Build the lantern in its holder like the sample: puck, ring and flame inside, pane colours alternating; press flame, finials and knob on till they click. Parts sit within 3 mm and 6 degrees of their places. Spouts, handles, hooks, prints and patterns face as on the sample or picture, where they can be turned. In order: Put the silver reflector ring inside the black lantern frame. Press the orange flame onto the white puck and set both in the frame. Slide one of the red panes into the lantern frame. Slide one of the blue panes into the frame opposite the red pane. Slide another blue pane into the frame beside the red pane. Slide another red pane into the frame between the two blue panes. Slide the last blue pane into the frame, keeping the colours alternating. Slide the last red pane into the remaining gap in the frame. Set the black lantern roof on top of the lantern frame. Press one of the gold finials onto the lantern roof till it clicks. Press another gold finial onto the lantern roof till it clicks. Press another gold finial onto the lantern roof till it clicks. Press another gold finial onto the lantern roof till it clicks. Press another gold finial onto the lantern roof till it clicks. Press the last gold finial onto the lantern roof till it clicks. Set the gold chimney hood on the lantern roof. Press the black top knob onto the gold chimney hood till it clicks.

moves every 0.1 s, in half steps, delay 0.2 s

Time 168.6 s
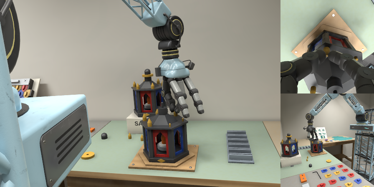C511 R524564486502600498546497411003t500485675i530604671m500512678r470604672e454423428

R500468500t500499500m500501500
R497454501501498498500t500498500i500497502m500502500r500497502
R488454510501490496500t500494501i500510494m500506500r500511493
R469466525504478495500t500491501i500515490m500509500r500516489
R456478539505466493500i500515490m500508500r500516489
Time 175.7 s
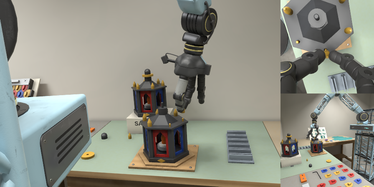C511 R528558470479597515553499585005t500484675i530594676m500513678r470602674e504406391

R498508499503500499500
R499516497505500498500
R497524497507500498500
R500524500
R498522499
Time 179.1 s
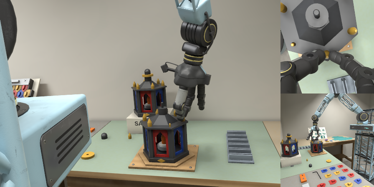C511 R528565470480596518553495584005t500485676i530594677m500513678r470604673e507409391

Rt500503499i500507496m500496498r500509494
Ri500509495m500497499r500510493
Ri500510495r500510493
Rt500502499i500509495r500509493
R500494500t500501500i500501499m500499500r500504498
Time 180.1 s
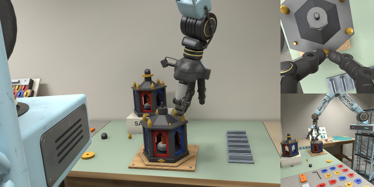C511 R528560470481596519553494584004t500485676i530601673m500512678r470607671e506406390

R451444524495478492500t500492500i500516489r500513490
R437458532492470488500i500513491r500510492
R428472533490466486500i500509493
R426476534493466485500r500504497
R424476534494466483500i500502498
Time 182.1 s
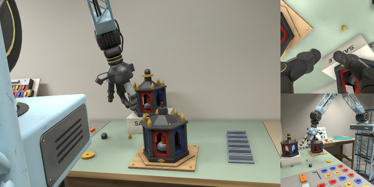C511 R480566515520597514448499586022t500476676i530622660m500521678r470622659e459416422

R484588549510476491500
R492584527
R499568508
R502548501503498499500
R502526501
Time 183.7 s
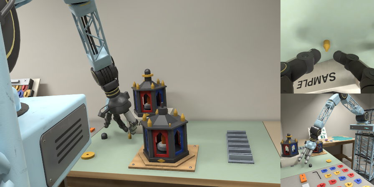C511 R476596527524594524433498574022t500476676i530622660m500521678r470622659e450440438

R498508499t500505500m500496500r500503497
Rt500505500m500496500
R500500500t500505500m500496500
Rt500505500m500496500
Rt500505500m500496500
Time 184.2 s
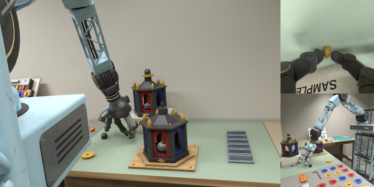C511 R476599527524594524433498574010t500483676i530621660m500516678r470621660e450443439

Rt500501499i500503497m500497499
Rt500504498i500501499m500492497r500501499
R500496500t500507496i500497503m500487494r500496503
R500486500i500494505r500493505
R500464500t500508497i500493506m500487495r500493505
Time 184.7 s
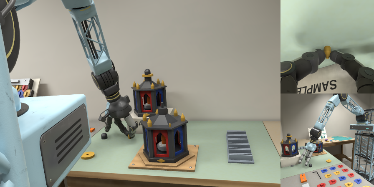C511 R477599527524594524433498574006t500485676i530619662m500514678r470620661e450443439

R500440500i500493505m500488495r500496503
R500418494i500494504
R502404484499496502500i500494504r500501499
R506406462499490502500i500494504
R510422431500482500500
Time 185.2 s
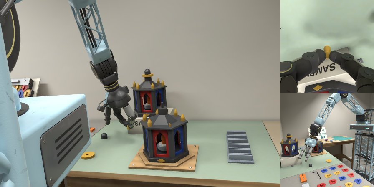C511 R476586527524594525432498574005t500485675i530610669m500513677r470608670e450435435

R510438408498476499500
R509444399498474499500
R511444400498474499500
R509444399500474500500
R513446400498474499500
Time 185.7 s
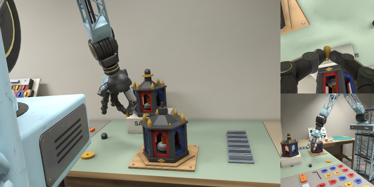C511 R478568508520594529420498560005t500485675i530605672m500513677r470604673e455413420

R520450401497472501500
R536460409497474501500
R550476422497474501500
R560490435498476499500e573480446
R563498444500478500500e570490453
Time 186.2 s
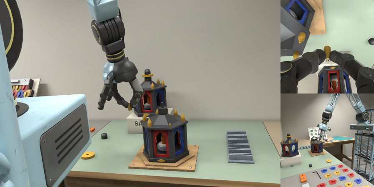C511 R484555483513594533408498540005t500485675i530605672m500513677r470603673e465395400

R560500452500480500500e572494456
R559500456499482502500e576500456
R558500458497482501500
R558502458500482500500
R558500458500482500500e574506449
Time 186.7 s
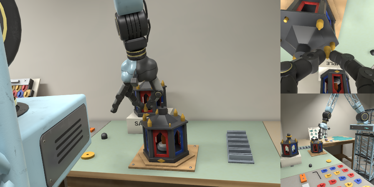C511 R498555470506594534403498522005t500485675i530605672m500513677r470603673e482391387

R559502456500482500500e573508448
R559502456500480500500e572510443
R551508461500484500500e564514453
R530516477500490500500e542514479
R508520495e518512502
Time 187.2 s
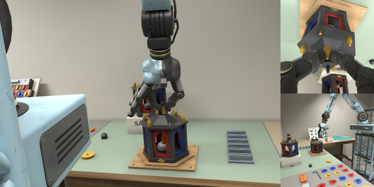C511 R513555459501594535400499506005t500485675i530605672m500513677r470603673e500393374

Re503506510
R498504499
R501500498
hold
hold
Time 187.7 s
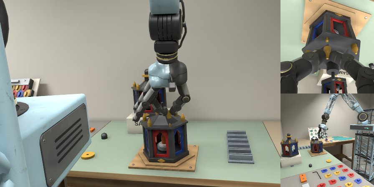C511 R515558458500594535400499503005t500485675i530605672m500513677r470603673e505395372

hold
hold
R501508498499500502500
R501516498500500504500
R503522499
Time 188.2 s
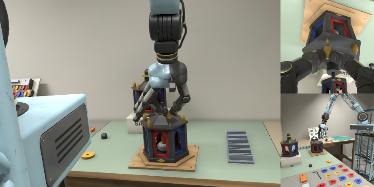C511 R515558458500594535400499503005t500485675i530605672m500513677r470603673e505395372

R503522499501500503500
R500522500
R500518500
R500510500
hold
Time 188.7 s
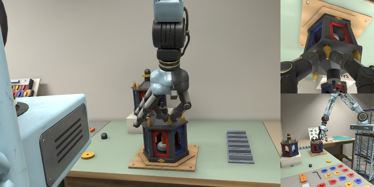C511 R515563457498594535400496503005t500485675i530605672m500513677r470603673e510399374

hold
hold
R500506500t500514494i500501499m500479490r500506496
R499512502t500521490m500469483
R499518502t500522489i500500499m500467482
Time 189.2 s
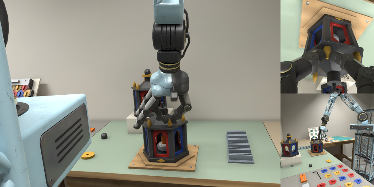C511 R515564457498594535400496503004t500485675i530605672m500513677r470603673e510399375

R499524502i500497501r500504497
R499530504i500495503r500503498
R499532504i500493503
hold
hold
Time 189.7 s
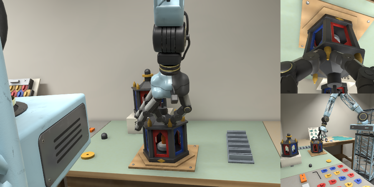C511 R515566458498593536400497503003t500487674i530601673m500513676r470604673e511401376

R497522501i500497501
R497514501
R498506499
R498500499
R498500499
hold
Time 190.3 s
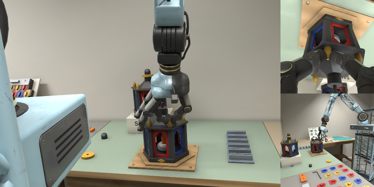C511 R515565458498593535400496503003t500487674i530595676m500513676r470605672e511400376

hold
Rt500517493i500499501m500474488r500502499
R498500499t500512495m500482492
R498498499t500509497m500486495
R500496500t500507497m500490496
R500492500t500505498m500492497
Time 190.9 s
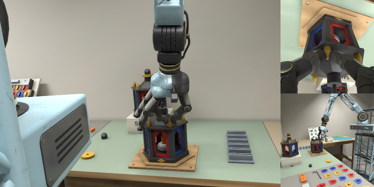C511 R515565458498594535400496503003t500486675i530594677m500513677r470607671e510400375

R500492500t500504499i500501499m500494498r500501499
Ri500504498m500495498r500503498
Rt500503499i500507497m500496499
R501498498t500502499i500509496m500498499r500503498
Ri500509495r500505496
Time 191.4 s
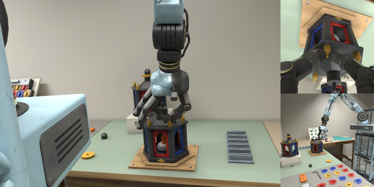C511 R515564458498594535400496503003t500486676i530596676m500512677r470609670e510399375

Ri500508495r500505496
R500500500i500507495
Ri500504498m500498500r500501499
R500494500t500501500i500499501m500499500r500498501
R500486500t500499500i500495503m500501500r500498502
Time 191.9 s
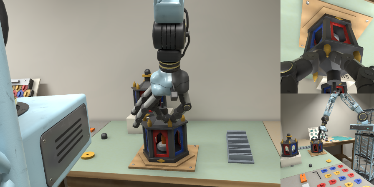C511 R515564458498594535400496503003t500486675i530608669m500513677r470615665e510399374

R498474499
R497468501i500501499r500501499
R496472500t500495500i500511493m500504500r500506495
R497482501t500492500i500513491m500508500r500505496
R497490501t500489500i500512491m500511500r500507495
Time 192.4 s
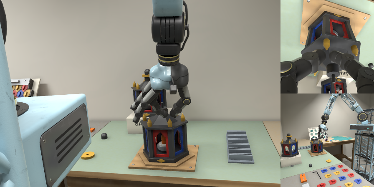C511 R515559458498594535400496503005t500485675i530606670m500514678r470612667e509397371

Rt500489501i500510493m500510501
Rr500505496
Rt500496500i500504497r500507494
Rm500501500
Rt500496501i500501499m500504501r500504496
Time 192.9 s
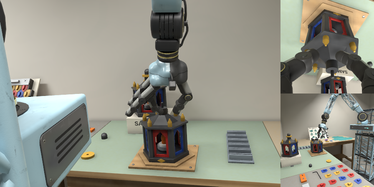C511 R514557458498594535400496503030t500473676i530623658m500526678r470619662e508396370

Rt500481506m500519505
Rt500458506m500541505
Rt500444500m500551500r500504496
Rt500456496m500545495
Rr500505496
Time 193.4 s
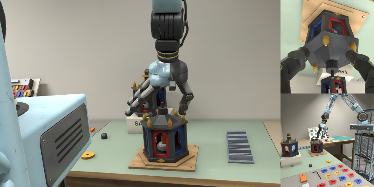C511 R514557458498594535400496503086t500446683i530625657m500555684r470621661e508396370

Rt500486495
Rm500503498r500503497
Rr500501499
R500498500t500501499m500497500
R500492500t500506499m500494500
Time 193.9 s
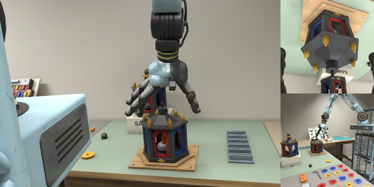C511 R514557458498594535400496503152t500409677i530625657m500590678r470625657e508396370

R494484500500498500500t500509500m500491500
R485478499498496499500t500510499m500490499
R470478500496492500500t500510499m500490499
R453482500496488500500t500508500m500490500e477486500
R441486499494486500500t500506500m500490500e472486507
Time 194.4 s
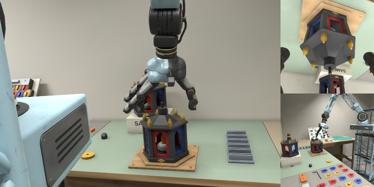C511 R512553458497594534400497501135t500419676i530625657m500578678r470625657e507394368

R428486499492482499500t500506500m500489500e468486512
R423486500490480498500t500507500m500489500
R423486501492480499500t500507499m500489500
R423490501492480499500t500508499m500489500
R422494503490480498500t500508500m500489500
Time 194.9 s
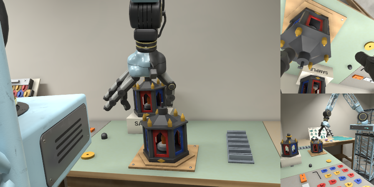C511 R496550457493596528401497487109t500430676i530625657m500562678r470625657e500390369

R422502510490480498500t500508500m500488498
R422510514490480498500t500509500m500488493
R427518518490480498500t500509500m500489488
R432526524492480497500t500510500m500495493
R434534529492482497500t500509499m500498494
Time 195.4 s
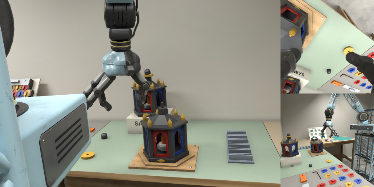C511 R476550459491598518405497470078t500441676i530625657m500542673r470625657e493389376

R438540530492482497500t500510495
R443544532492484497500t500510490m500499498
R447546534495484496500t500508493m500498499r500499501
R450550537495484496500t500500503i500496503m500497500r500496503
R455552537495484496500t500501497i500500499m500501500r500499500
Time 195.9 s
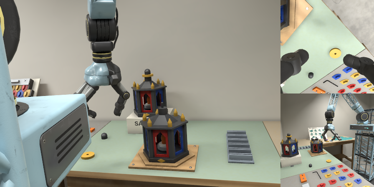C511 R461559466491599510411497455059t500456670i530625657m500538665r470625657e487397392

R459556536495486496500t500502497i500501499m500499500r500501499
R460556539495486496500t500502498i500499501r500499501
R458556538495486496500t500501495i500501499m500501500r500501499
R460554539497488497500t500500497
R460554539497488497500
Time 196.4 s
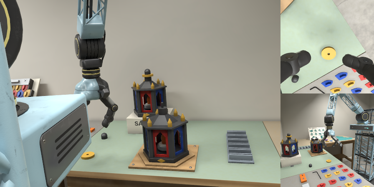C511 R450573476494600504417497444054t500459667i530623658m500537665r470623658e482409409

R460554539498486495500t500500499
R461554537498486495500
R465550532497488497500
R473544526497492497500
R482538519499494497500
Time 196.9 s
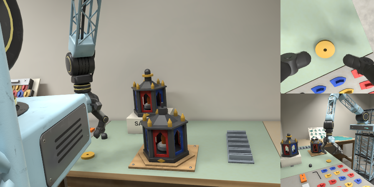C511 R440587485497600500424497435055t500460663i530624657m500538665r470624657e475423423

R490530511
R494518504
R498510499
hold
hold
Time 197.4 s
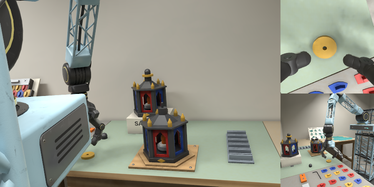C511 R436595489498600499427498432055t500460663i530624656m500538665r470624657e471432430

hold
R504508500
R508516501
R508528501
R506534502
R502534501
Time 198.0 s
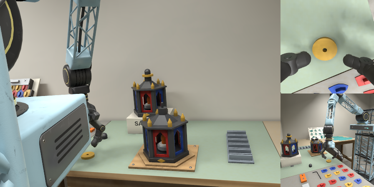C511 R437597488498600499427498432055t500460663i530624656m500538665r470624657e471433431

R500524500
R500510500
R500504500500498500500
R500502500
Rt500503495m500497495
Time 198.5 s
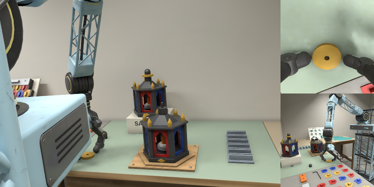C511 R438603489498600499427498432055t500460663i530624656m500538665r470624657e471438433

Rt500504495m500495495
Rt500504496m500495496
Rm500496499
Rm500496500
Rt500502500m500497500
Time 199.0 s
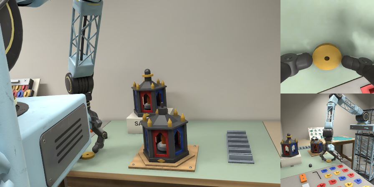C511 R438604489498600499427498431046t500464658i530624656m500533660r470624657e471438433

hold
Rt500503501
Rt500499501i500500501m500497499r500500501
Rt500501500i500498502m500494498r500497503
Ri500493506m500493497r500493506
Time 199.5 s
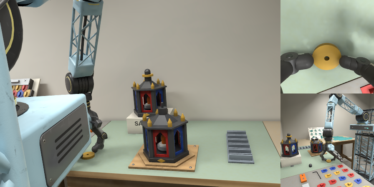C511 R438604489498600499427498431042t500466658i530624656m500530661r470624657e471438433

R500504500t500504498i500493506r500493506
R500506500i500492506m500495499r500492506
R500508500t500503499i500492506r500492506
R501508498t500502499i500492506m500495499r500492506
Ri500494504
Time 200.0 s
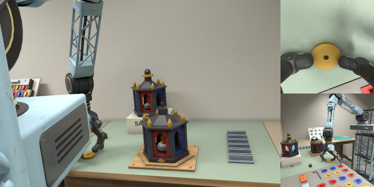C511 R438604489498600499427498431040t500465658i530618663m500528660r470617663e471438434

Rt500502500i500498501m500496500r500498501
Rr500501499
Rr500501499
R500506500
R501496498i500501500
